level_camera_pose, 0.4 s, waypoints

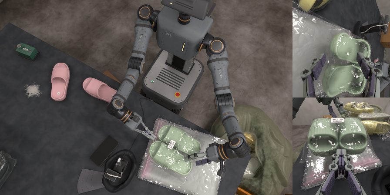R 27 1122 231, 76 36 -54, -58 0 -82, 0. L 215 1102 113, -72 68 -17, -70 -70 15, 79. Camera 1250, 0 93 36, 100 0 0
R507780308576536446442500418000 L554775278428568483430430515079

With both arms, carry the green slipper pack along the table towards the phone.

R498779313574536443439500421000 L543774284426566485433428516077
